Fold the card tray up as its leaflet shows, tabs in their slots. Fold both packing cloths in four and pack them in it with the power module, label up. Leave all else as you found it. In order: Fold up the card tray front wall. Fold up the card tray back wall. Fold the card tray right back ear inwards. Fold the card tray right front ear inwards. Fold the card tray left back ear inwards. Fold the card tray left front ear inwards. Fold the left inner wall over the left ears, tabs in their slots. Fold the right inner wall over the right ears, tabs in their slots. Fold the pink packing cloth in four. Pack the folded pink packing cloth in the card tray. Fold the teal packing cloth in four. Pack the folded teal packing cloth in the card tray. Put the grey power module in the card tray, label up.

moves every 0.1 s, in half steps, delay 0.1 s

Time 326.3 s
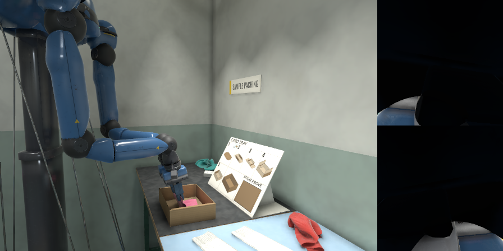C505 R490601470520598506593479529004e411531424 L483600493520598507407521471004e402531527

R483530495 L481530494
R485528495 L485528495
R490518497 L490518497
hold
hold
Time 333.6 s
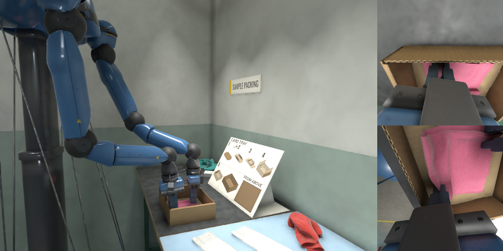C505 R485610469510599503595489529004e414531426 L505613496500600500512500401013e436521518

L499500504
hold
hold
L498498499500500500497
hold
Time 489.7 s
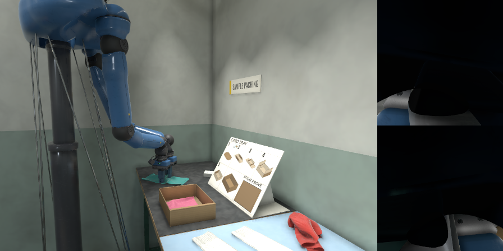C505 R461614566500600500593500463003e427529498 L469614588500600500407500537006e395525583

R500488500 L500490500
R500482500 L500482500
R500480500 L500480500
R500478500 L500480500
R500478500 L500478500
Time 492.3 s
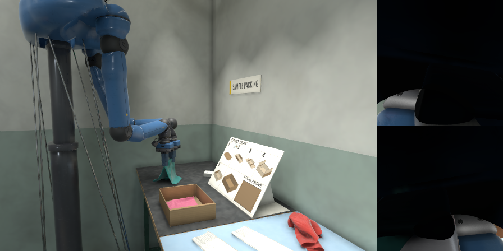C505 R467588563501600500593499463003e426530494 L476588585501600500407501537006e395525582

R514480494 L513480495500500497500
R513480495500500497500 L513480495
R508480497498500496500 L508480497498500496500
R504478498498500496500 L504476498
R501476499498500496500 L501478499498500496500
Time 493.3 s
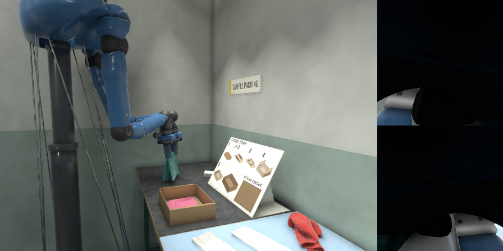C505 R471577562508600497593492463003e426529495 L480577584508600497408509537006e395525583

R499500499
hold
hold
hold
hold
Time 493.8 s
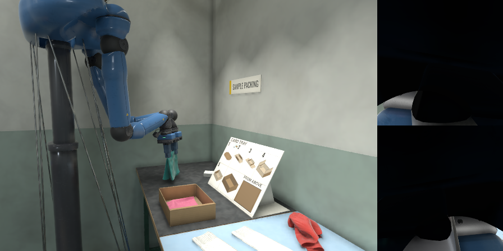C505 R471576562508600497593491463003e426529495 L480576583508600497408509537006e395525582

hold
hold
R501498501 L500498500500498500500
R506490503498492496500 L499490504500490497500
R511480505497482494500 L499482510498484493500
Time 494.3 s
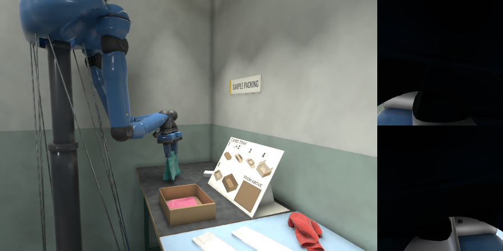C505 R471576562508600497593491464003e426529496 L480576584509600497407509535006e395525583

R513476507498480493500 L497478511498480493500
R513476507497480492500 L497476511498480493500
R512476508497480492500 L496476513498480493500
R513478510498480493500 L496478513497478494500
R517482514500476494500 L498482514497476494500
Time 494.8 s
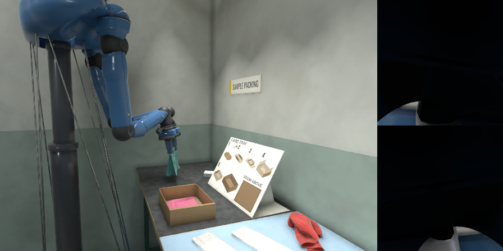C505 R475570564516599497597484483003e427529498 L479570587516599498403516517006e391526583

R519484518500472494500 L498484517500474494500
R519486521500472494500 L496486521501472496500
R520486522500472494500 L496486521501472496500
R520484522501472496500 L496486521501472496490
R520484522501472496500 L495486520501472496500
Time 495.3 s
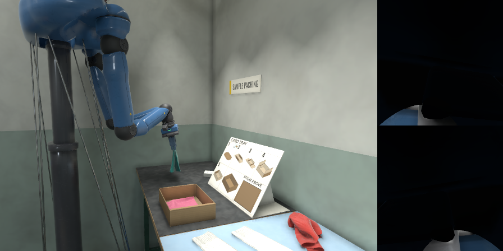C505 R480566568521598501598479506003e429529501 L478566592521598502402521494006e389527584

R520486522500472494500 L496486518501472496500
R518486522500472494500 L496486518501472496500
R515490519501474496500 L496490516500474497500
R513494518501476499500 L496494510500476500500
R513494518500476500500 L496494507501476499500
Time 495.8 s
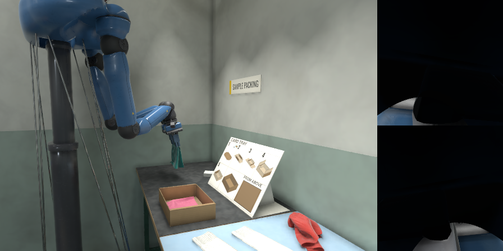C505 R485562575523597508591475533003e432528505 L477562597523597508409524467004e387527584

R513494518500476500500 L496494507501474499500
R512496517501476499500 L495496509500474500500
R510496518501474499500 L496496507500476500500
R510494518501474499500 L496494507501476499500
R512494517501476499500 L494494506501476499500
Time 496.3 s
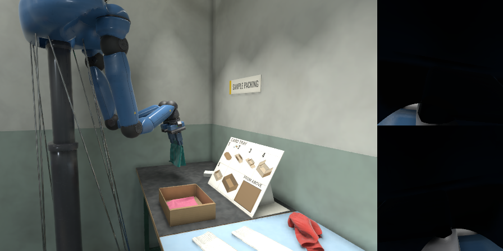C505 R489561580521597514580475554003e435527508 L476561599521597514419525446004e387527583

R512494517500476500500 L493496507500476500500
R512494517500478500500 L495496509500478500500
R506496511501486499500 L497496506500486500500
hold
R499500499
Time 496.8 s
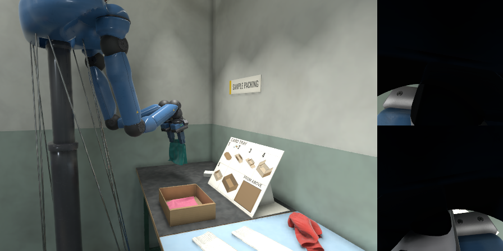C505 R491560584519596518569474567003e437526510 L475560601518597518430526433004e388527583

hold
hold
hold
hold
hold
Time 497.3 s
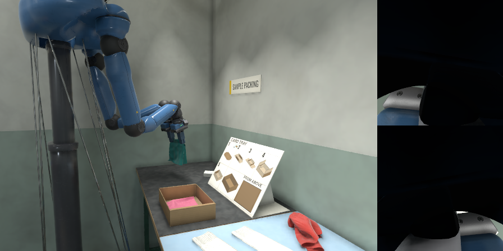C505 R491560584519596519569474567003e437526510 L475560601518597518430526433004e388527583

hold
hold
hold
hold
hold
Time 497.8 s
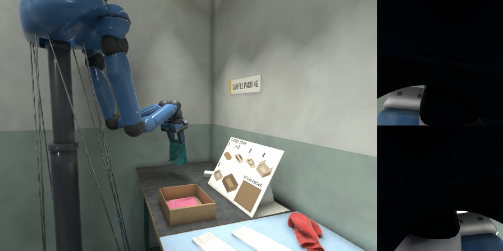C505 R491560584519596518570474567003e437526510 L475560601518597518430526433004e388527583

hold
B500499498
B498493491
B496484480
R503498494500500500500 B493474469
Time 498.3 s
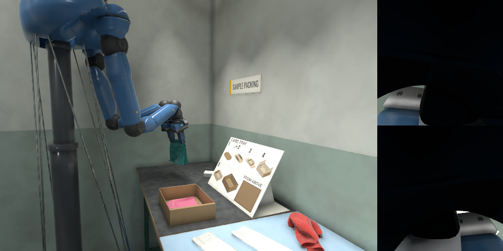C505 R492560582519596518570474566003e437526508 L476560599519597517429526434004e389527582

B491467459
B489460451
B488456445
B487454442
B486454441
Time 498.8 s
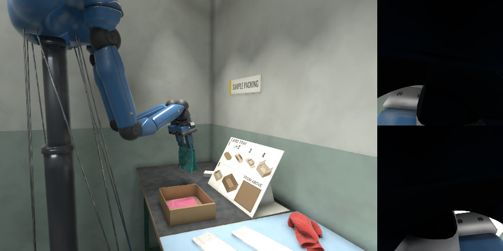C505 R505560543522597514580474554003e439526480 L492560562521597514419526447004e403527561

B486455442
B487458446
B489463452
B492469460
B494477470
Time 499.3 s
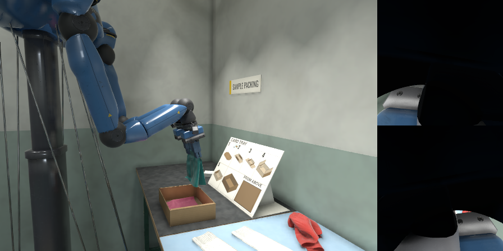C505 R511560486525596510590474534003e432526438 L503560508524597510409526466004e417527525

L499502508498500499500 B497486481
B499495493
R499500510
hold
hold
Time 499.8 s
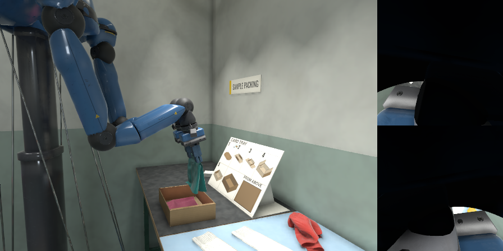C505 R511560476525596508592474530003e430526433 L504560498525597508408526470004e418527521

hold
hold
hold
hold
hold
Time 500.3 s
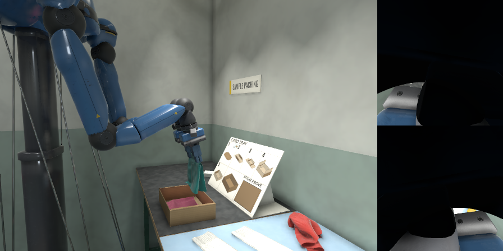C505 R511560475525596508592474530003e430526433 L504560498525597508408526470004e418527521

hold
R469500490501502498500 L469500490501502498500
R438500478501502496500 L440500479502502494500
R422500473502502494500 L424500474502502492500
R421500473502502494500 L422498473502502494500
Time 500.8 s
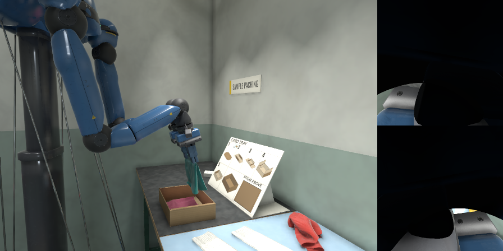C505 R503560473527596508591472529003e419529428 L496560496527596508409529471004e408529523

R424502476502502494500 L428500477501502496500
R431502478502502494500 L431502478501502496500
R439504481 L437504480501502496500
R441506481501500498500 L441506481
R441506481501500498500 L443506482501500498500
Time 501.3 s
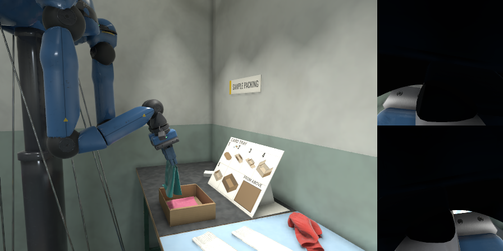C505 R484560467532594509590467527003e404529418 L478560490532594509410533473004e397530529

R441504481501500496500 L441504481501500496500
R440504483 L441504481
R444506484501500498500 L445506482501500498500
R466520489 L465520491500500500500
R487534496499500502500 L487534496
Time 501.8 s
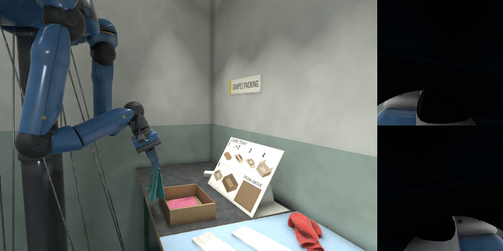C505 R467562462534593510589464527003e389526403 L461562484535593510411536473004e390529537

R496540499 L494540498499500504500
R498540499499500502500 L498540499
R508530502499500504500 L510530503499500504500
R517520505499500504500 L519518506
R525514508499500504500 L523514507499502504500
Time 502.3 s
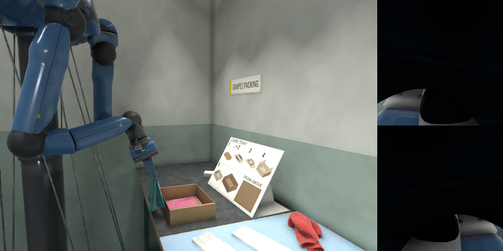C505 R467572462532594509590466528003e389526403 L460572484532594510410533472004e389529538

R529514509499500504500 L527514508499502504500
R532512510499502504500 L534512511499500504500
R537510510499502504500 L538510512499500504500
R541510511499500504500 L540510513499500504500
R540510513499500504500 L538510512501500504500
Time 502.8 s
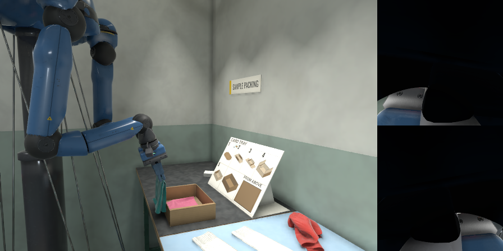C505 R476576465528596508592471528003e398528413 L470576487528596508408529472004e392529532

R540512513498500506500 L541512511499500504500
R542516513498500506500 L542516513498500506500
R544518514498500506500 L542518513498500508500
R541516511498500506500 L540516513498500506500
R525508506 L525510508
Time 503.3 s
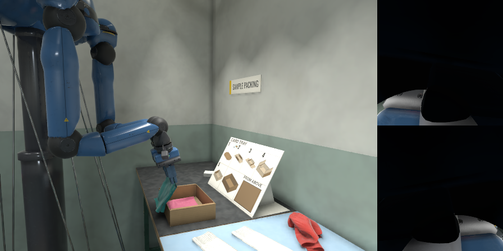C505 R487580468523597507593476528003e407530420 L480580490523597507407524472004e399530528

hold
hold
hold
hold
hold
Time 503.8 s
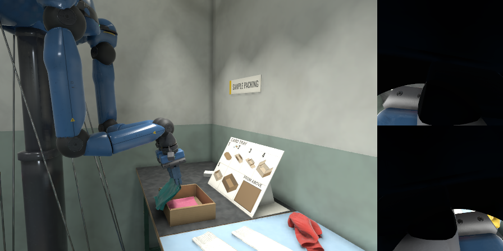C505 R490581469522597506593477528003e410530422 L483581491522597506407523471004e401530527

hold
hold
R511510504499500504500 L511510504499502504500
R523520507498500508500 L523520507498502508500
R529524509498500508500 L529522509498500508500
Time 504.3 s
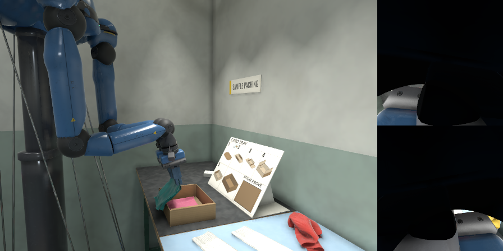C505 R492582469520598506594479529003e414529424 L485583492520598506406521472004e403529525

R531524510498500508500 L531524510498500508500
R531524510498500508500 L531524508498500508500
R529524507498500506500 L529524509498500508500
R527528507498502506500 L529528509498500508500
R529534509498502508500 L529532509498500508500
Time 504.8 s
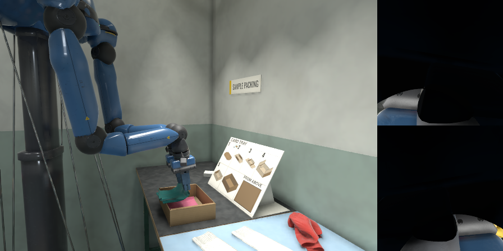C505 R499589471514599504595486529003e422528429 L492589494513599504405514471004e411528523

R531536510497500510500 L531536510498500508500
R531536510497500510500 L531536510498500508500
R525534508498500508500 L523534507498500508500
R517532505498500508500 L517532505498500508500
R511530504498500508500 L513530504497500510500
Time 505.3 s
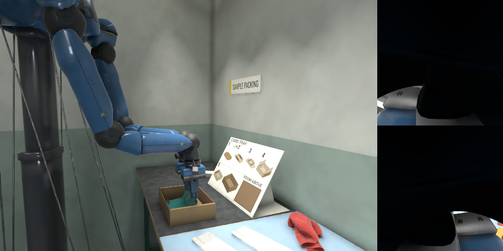C505 R508600474505600501596495529003e437524437 L501600497505600501404505471004e424525520

R511526504498500508500 L511526504498500508500
R508514502 L506514502499500504500
hold
R498500499
hold
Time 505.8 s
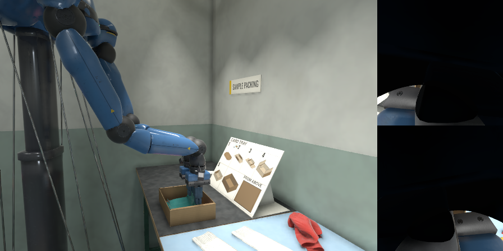C505 R510604475500600499596500529003e442522439 L503605497501600500404500471004e429524519

hold
L500500500
R502504501 L504504501
R508510502 L508512502
R511516504 L510516503
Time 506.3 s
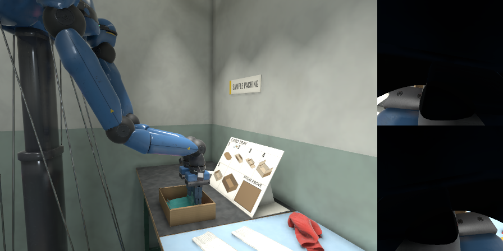C505 R510605475500600499596500529003e443521439 L503605497501600500404501471004e430523519

R511518504 L510518503
R508512501500500500510 L508514502500500500510
R506504502500500500505 L506504502500500500504
R502500501500500500510 L502500501500500500508
L502498501
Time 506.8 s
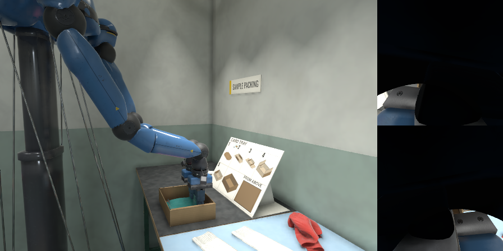C505 R512609475500600499596500529005e447519441 L506608498500600500404500471004e433522518

R502498501500500500507 L502498501500500500513
hold
R502498501 L502498501
R502496501 L502496501
R504492501 L502492501
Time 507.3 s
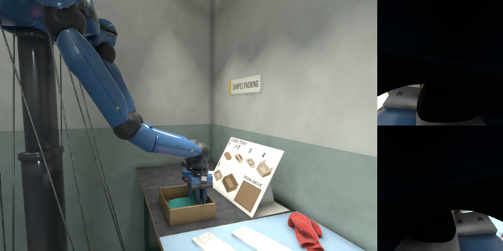C505 R513608475500600499596500529019e447519441 L506608498500600500404500471019e433522518

R506484502 L506486502
R508480502 L508480502
R508480502 L508480502
R508478502 L506478502
R504474501 L504474501
